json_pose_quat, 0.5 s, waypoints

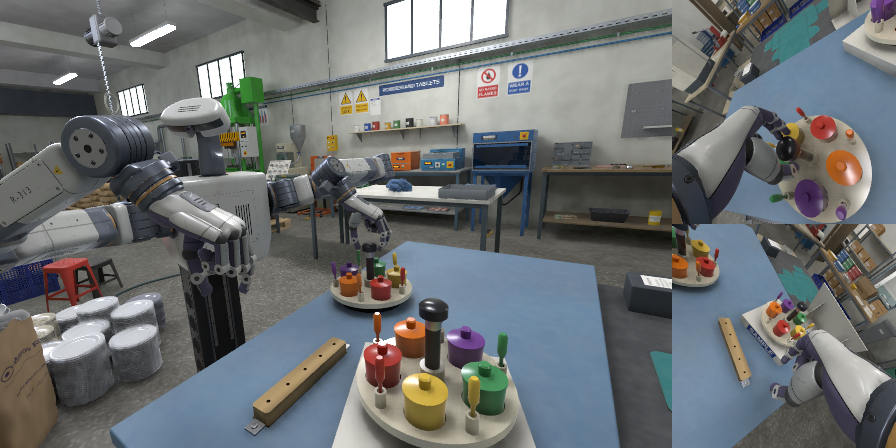R 580 -220 237, 0 0 -100, 64 77 0, 21, tips 15 21 124, 15 73 126, 7 43 74, -10 40 66, -21 39 60. L 436 239 155, 1 0 -100, -84 -54 -1, 46, tips 15 -16 125, 24 -77 125, 7 -77 125, -10 -40 66, -21 -39 59. Base. Camera 1000 -384 416, -72 65 -23, 68 73 -5
{"right": {"position": [0.580, -0.220, 0.237], "rotation": [0.000, 0.342, 0.940, 0.002], "gripper": 0.021, "thumb": [0.015, 0.021, 0.124], "index": [0.015, 0.073, 0.126], "middle": [0.007, 0.043, 0.074], "ring": [-0.010, 0.040, 0.066], "little": [-0.021, 0.039, 0.060]}, "left": {"position": [0.436, 0.239, 0.155], "rotation": [0.004, -0.877, 0.480, -0.005], "gripper": 0.046, "thumb": [0.015, -0.016, 0.125], "index": [0.024, -0.077, 0.125], "middle": [0.007, -0.077, 0.125], "ring": [-0.010, -0.040, 0.066], "little": [-0.021, -0.039, 0.059]}, "base": [0.000, 0.000, 0.000]}

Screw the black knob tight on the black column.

{"right": {"position": [0.580, -0.219, 0.238], "gripper": 0.022, "index": [0.015, 0.072, 0.126], "middle": [0.007, 0.044, 0.074], "little": [-0.021, 0.039, 0.059]}, "left": {"position": [0.435, 0.240, 0.153], "rotation": [0.005, -0.880, 0.475, 0.000], "gripper": 0.024, "thumb": [0.015, -0.028, 0.125], "index": [0.024, -0.065, 0.125], "middle": [0.007, -0.065, 0.125]}}
